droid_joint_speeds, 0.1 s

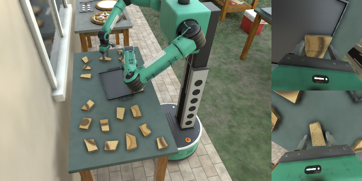R joints 84 54 -118 97 -100 58 -101, 549 -345 27, 0 0 -100, 52 86 1, 63. L joints 61 12 -96 107 59 -87 21, 391 -51 38, 0 1 -100, -97 -24 0, 85. Torso joints 774. Base. Camera 577 1217 1039, -13 -73 -67, -98 19 -1

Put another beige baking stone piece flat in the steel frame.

[-0.01, -0.01, 0.00, -0.02, 0.03, 0.01, -0.04, 0.43, -0.04, 0.02, -0.03, 0.00, -0.05, 0.03, 0.00, 0.31, 0.000, 0.000, 0.000, 0.00]
